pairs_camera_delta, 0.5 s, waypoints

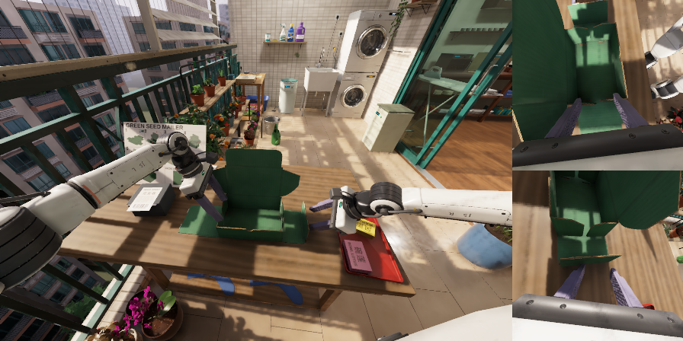R 199 170 609, -39 41 83, 36 -76 54, 61. L -121 126 587, 36 74 56, -4 61 -79, 77. Base. Head -18 38. Camera 1363, 0 -79 -61

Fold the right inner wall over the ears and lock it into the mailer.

R: position x=-14 y=-7 z=+0 rotation rx=-1.5 ry=+12.0 rz=-15.1 grip=+1 | L: position x=-2 y=+18 z=+11 rotation rx=-0.4 ry=-0.6 rz=+0.8 grip=+1 | base forward=+0 left=+0 turn_left=+0.0 | head pan=+0.1 tilt=+0.0
